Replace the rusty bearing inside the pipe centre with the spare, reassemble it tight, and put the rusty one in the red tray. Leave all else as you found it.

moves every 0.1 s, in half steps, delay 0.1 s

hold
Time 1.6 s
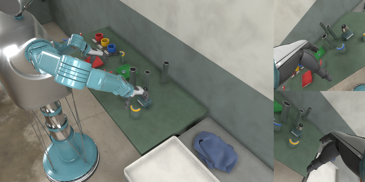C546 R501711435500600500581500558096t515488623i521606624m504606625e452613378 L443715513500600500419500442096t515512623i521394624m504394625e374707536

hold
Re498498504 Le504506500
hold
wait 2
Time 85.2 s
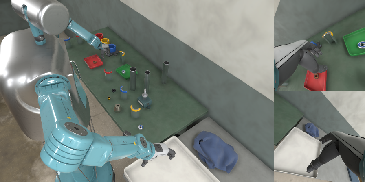C546 R523711356500600500593500536096t515488623i521606624m504606625e461612315 L445755590500600500464500407043t515482624i524424625m507424625e378660563

L596478457500468500500
L599492457500468500500
L597506459500468500500
L584530462500468500500
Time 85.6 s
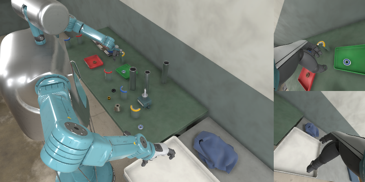C546 R523711356500600500593500536096t515488623i521606624m504606625e461612315 L469752579500600499490499401042t515482624i524424625m507424625e400672558

L567554470501470499500
L542564481503474500500
L519562491500480500500
L506550497500490500500
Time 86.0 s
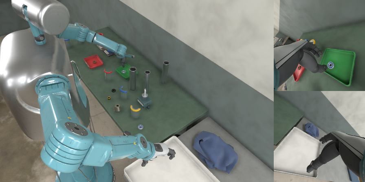C546 R524711356500600500593500536096t515488623i521606624m504606625e461612315 L478763575499600500508500400042t515482624i524424625m507425625e414680550

L500534500501496499500
L500520500
L499510501
L500504500
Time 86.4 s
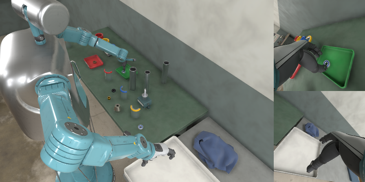C546 R523711356500600500593500536096t515488623i521606624m504606625e461612315 L479770575500600500511500401042t515482624i524424625m507425625e418685545

hold
hold
L497514497
L493530493
L495536494
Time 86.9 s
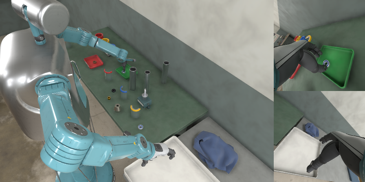C546 R523711356500600500593500536096t515488623i521606624m504606625e461612315 L478771575500600500511500401042t515482624i524424625m507425625e418685544

L497534497
L500522500
L500512500
hold
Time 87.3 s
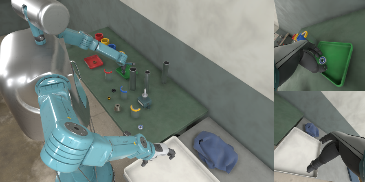C546 R523711356500600500593500536096t515488623i521606624m504606625e461612315 L478778574500600500511500401042t515482624i524424625m507425625e420689540

hold
hold
L500502500t500495500i500505500m500504500
L500504500
L500504500i500505500m500504500
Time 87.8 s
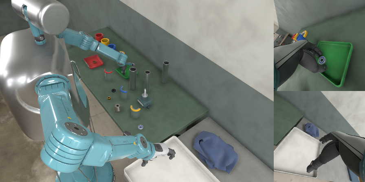C546 R523711356500600500593500536096t515488623i521606624m504606625e461612315 L478778574500600500511500401039t515481624i524427625m507426625e420689540

Lt500495500i500505500m500504500
Li500505500m500504500
Lt500495500i500505500m500504500
Lt500495500i500505500m500504500
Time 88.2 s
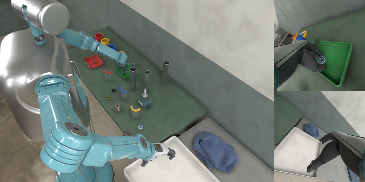C546 R523711356500600500593500536096t515488623i521606624m504606625e461612315 L478778574500600500511500401030t515477625i524433625m507431625e420689540

Lt500494500i500505500m500504500
Lt500494500i500505500m500504500
Lt500497499i499501499m499500500
Lt501493498i499502499m499501499
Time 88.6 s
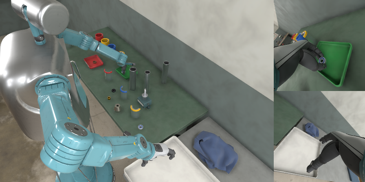C546 R523711356500600500593500536096t515488623i521606624m504606625e461612315 L478778574501600500511500401025t515476625i524437626m507435625e420689540

Lt501490498i499503499m499502499
Lm500503499
L499502501
L499494501t500492498i499504499
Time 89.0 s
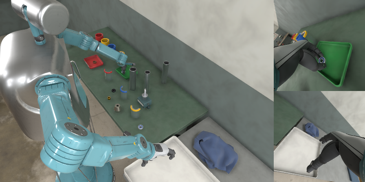C546 R523711356500600500593500536096t515488623i521606624m504606625e461612315 L478778574500600500511500401024t515474625i524436626m506434625e420689540

L499486501
L500478500t500495499m500502499e495484518
L500472500500502500500i500504499
L501452499500512500500
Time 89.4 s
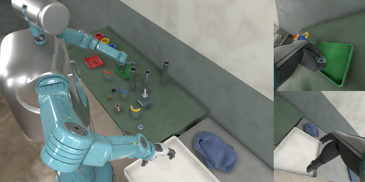C546 R523711356500600500593500536096t515488623i521606624m504606625e461612315 L478775574500600500511500401024t515474624i524436626m506434625e419687542

L500432497500522500500
L503410495500530500500
L506398489499536501500t501493499
L510396481499538501500t501492498i499504499m500503499
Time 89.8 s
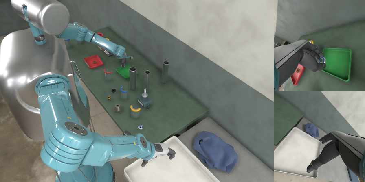C546 R523711357500600500593500536096t515488623i521606624m504606625e461612315 L478759573501600500493500400024t515474625i524436626m506434625e412680551

L513396472500538500500t501491498i499505499m500504499e470444535
L518400463500538500500t501492498
L522406453499538501500
L529416442499538501500
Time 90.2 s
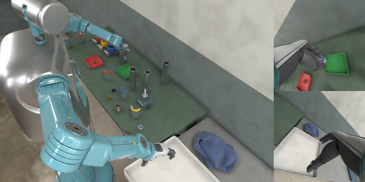C546 R523711356500600500593500536096t515488623i521606624m504606625e461612315 L481737566500600501465501406024t515474624i524436626m506434625e404669559

L535426434499536501500
L540440422499536501500t501493499i499504499
L543452413500538500500t501494499m500502500
L546468408500538500500e543496488
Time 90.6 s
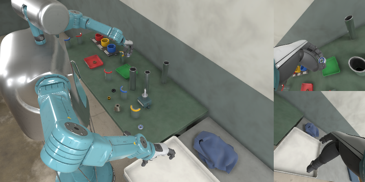C546 R523711356500600500593500536096t515488623i521606624m504606625e461612315 L489722551500600500441500419024t515474624i524437626m506435625e406664560

L548482404500538500500e552498483
L548494404500538500500
L548504404499538499500
L546516405499536499500
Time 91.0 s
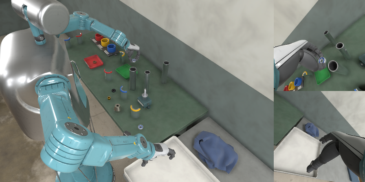C546 R523711356500600500593500536096t515488623i521606624m504606625e461612315 L499719531500600501421500439024t515475625i524436626m506434626e416664556

L546526405499536501500
L546534408499538501500e552516462
L545540412500538500500
L542548417500536500500t501493499m500503499
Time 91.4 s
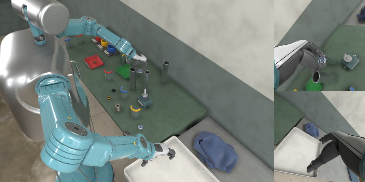C546 R524711356500600500593500536096t515488623i521606624m504606625e461612315 L510726508499600500406499467024t515475625i524436626m506434626e430669546

L537554424499536499500t501492498m500504498
L527552443499530499500
L516546467499520499500
L506532486499510499500
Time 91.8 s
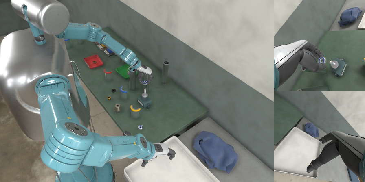C546 R524711356500600500593500536096t515488623i521606624m504606625e461612315 L516735496499600500401499486024t515474624i524436626m507435625e436674539

L502520496t500493499m500503499
L500510500t500494499m500502499
L500506500
Li500503499
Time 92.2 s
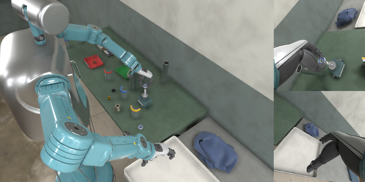C546 R523711356500600500593500536096t515488623i521606624m504606625e461612315 L517739495500600500401500489024t514475624i524437626m507435625e436676537

L500502500
hold
hold
L500512497e504500496
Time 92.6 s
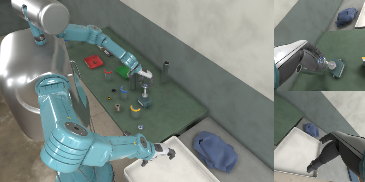C546 R523711356500600500593500536096t515488623i521606624m504606625e461612315 L517740495500600500401500489024t514475624i524437626m507434625e436676537

L502526496
L503524497
L500516500
L500512500
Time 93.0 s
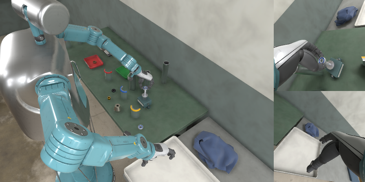C546 R524711356500600500593500536096t515488623i521606624m504606625e461612315 L517744494500600500401500489024t514475624i524437626m507434625e436677536

L500512500
L500514500
L500514500
L500514500t502494499
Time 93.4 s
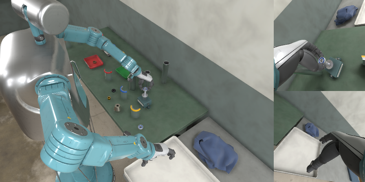C546 R523711356500600500593500536096t515488623i521606624m504606625e461612315 L517747494500600500401500489024t514475624i524437626m507434625e436679535

L500512500
L500508500
hold
hold
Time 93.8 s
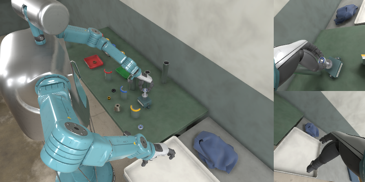C546 R523711356500600500593500536096t515488623i521606624m504606625e461612315 L517749495500600500401500489024t515475624i524437626m507435625e436680534

L500500500500498500500t501495499m500502500
Lt500498500i500501500m500501500
Lt500501500i500499500m500499500
L500496500501502499500t500501500i500498500
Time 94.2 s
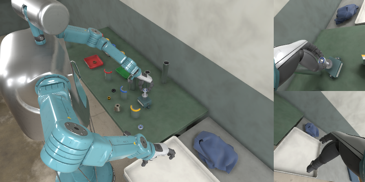C546 R523711356500600500593500536096t515488623i521606624m504606625e461612315 L517748495500600500401500488025t515475625i524436626m507434625e436680534

L496486501502502493500t500502500i500498500m500498500
L493476504502502487500t500503500i500497500m500497500
L496482504i500494500m500496500
L499494501500500497500t500501500
